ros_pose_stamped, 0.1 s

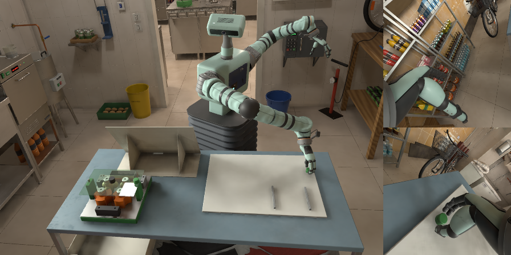R 593 -196 28, 0 0 -100, 65 -76 0, 34, tips 12 16 104, 20 62 105, 6 63 105. L 360 472 329, 0 0 -100, -100 0 0, 81, tips 13 10 103, 18 -89 104, 3 -89 105. Base. Camera 942 -1367 1003, -57 63 -53, 77 63 -9
right_pose: {position: {x: 0.5925, y: -0.1958, z: 0.0279}, orientation: {x: 0.938, y: 0.348, z: 0.000, w: 0.000}}
right_gripper: {position: 0.0336}
right_thumb: {thumb_x: 0.0124, thumb_y: 0.0162, thumb_z: 0.1042}
right_index: {index_x: 0.0201, index_y: 0.0621, index_z: 0.1051}
right_middle: {middle_x: 0.0057, middle_y: 0.0627, middle_z: 0.1049}
left_pose: {position: {x: 0.3601, y: 0.4724, z: 0.3291}, orientation: {x: -0.707, y: 0.707, z: -0.002, w: 0.000}}
left_gripper: {position: 0.0806}
left_thumb: {thumb_x: 0.0127, thumb_y: 0.0103, thumb_z: 0.1033}
left_index: {index_x: 0.0178, index_y: -0.0890, index_z: 0.1043}
left_middle: {middle_x: 0.0034, middle_y: -0.0895, middle_z: 0.1053}
base: {forward: 0.0000, left: 0.0000, turn_left: 0.000}

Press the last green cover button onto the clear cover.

right_pose: {position: {x: 0.5927, y: -0.1964, z: 0.0239}, orientation: {x: 0.937, y: 0.348, z: 0.002, w: 0.000}}
right_gripper: {position: 0.0339}
right_thumb: {thumb_x: 0.0126, thumb_y: 0.0161, thumb_z: 0.1042}
right_index: {index_x: 0.0201, index_y: 0.0615, index_z: 0.1050}
left_pose: {position: {x: 0.3599, y: 0.4723, z: 0.3291}, orientation: {x: -0.707, y: 0.707, z: -0.003, w: 0.001}}
left_thumb: {thumb_x: 0.0127, thumb_y: 0.0102, thumb_z: 0.1033}
base: {forward: 0.0002, left: 0.0000, turn_left: 0.000}
